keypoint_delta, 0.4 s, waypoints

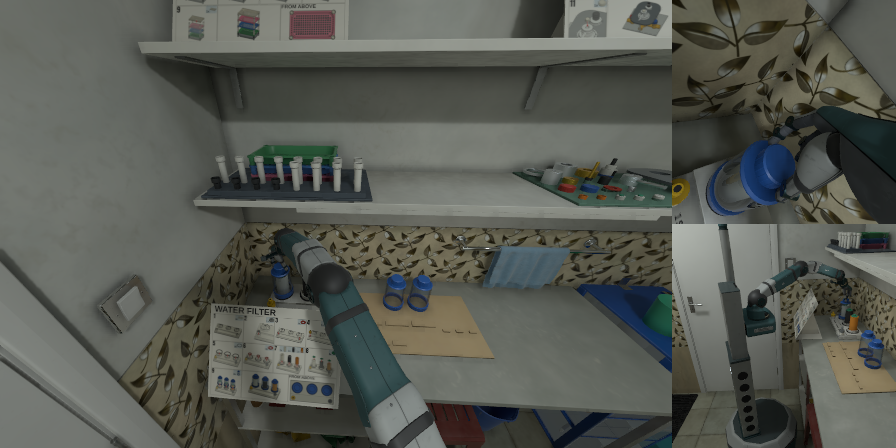R -244 648 746, 0 100 0, -47 0 88, 21, tips -6 21 124, 35 70 125, 7 44 69. Base. Camera 847, 0 50 86, 100 0 0

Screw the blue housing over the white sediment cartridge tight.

R500499500492500514507500487t512507500i492492498m500500499 B500500500
